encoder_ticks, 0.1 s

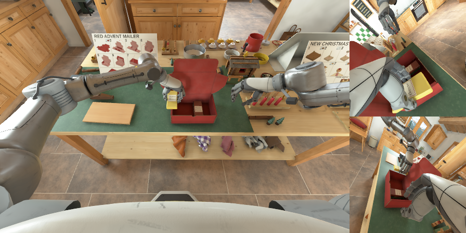R joints 92 88 -129 115 0 15 74, 542 -295 965, 9 15 -99, 50 85 17, 30, tips 15 28 134, 25 74 136, 6 74 136, -12 75 132. L joints 62 37 -64 98 83 -56 -26, 622 1 888, 4 0 -100, 0 100 0, 47, tips 11 -7 134, 25 -69 136, 7 -71 136, -12 -73 131. Torso joints 739. Base. Head 0 54. Camera 129 -2 1427, 58 0 -82, 0 -100 0
3094,3047,585,3358,2051,2213,2892,30,15,28,134,25,74,136,6,74,136,-12,75,132,2749,2474,1316,3167,2998,1409,1757,47,11,-7,134,25,-69,136,7,-71,136,-12,-73,131,739,0,0,2048,2048,2667

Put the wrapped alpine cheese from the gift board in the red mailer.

3094,3047,586,3359,2051,2213,2892,30,14,27,133,25,74,136,6,75,136,-12,75,132,2760,2411,1301,3126,2961,1420,1783,32,13,-31,132,23,-56,132,7,-63,133,-12,-71,131,739,0,0,2048,2048,2667
